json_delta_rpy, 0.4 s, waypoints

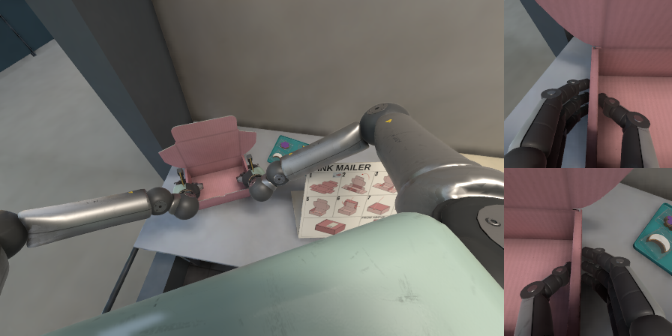R 545 -144 34, 72 -6 -69, 3 -99 12, 7, tips 0 -28 144, 23 -1 147, 0 -3 146, -23 -6 145. L 553 119 37, 71 8 -70, -1 -99 -12, 6, tips 0 22 144, 23 -4 147, 0 -2 147, -23 0 146. Base. Head -17 56. Camera 122 -20 732, 53 -16 -83, -30 -96 0

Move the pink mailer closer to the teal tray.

{"right": {"position": {"x": 0.0, "y": 0.4, "z": 0.3}, "rotation": {"roll": -0.2, "pitch": -0.4, "yaw": 0.0}, "grip": 0.12, "thumb": {"thumb_x": 0.0, "thumb_y": -5.3, "thumb_z": -0.1}, "index": {"index_x": 0.0, "index_y": 6.8, "index_z": -1.1}, "middle": {"middle_x": 0.0, "middle_y": 6.8, "middle_z": -0.1}, "ring": {"ring_x": 0.0, "ring_y": 6.8, "ring_z": -0.1}}, "left": {"position": {"x": -0.3, "y": -0.4, "z": -0.6}, "rotation": {"roll": 0.1, "pitch": -0.6, "yaw": 0.0}, "grip": 0.11, "thumb": {"thumb_x": 0.0, "thumb_y": 5.7, "thumb_z": -0.2}, "index": {"index_x": 0.0, "index_y": -6.6, "index_z": -0.4}, "middle": {"middle_x": 0.0, "middle_y": -5.7, "middle_z": -0.3}, "ring": {"ring_x": 0.0, "ring_y": -5.7, "ring_z": -0.3}}, "base": {"forward": -0.1, "left": 0.1, "turn_left": 0.0}, "head": {"pan": 0.1, "tilt": 0.0}}
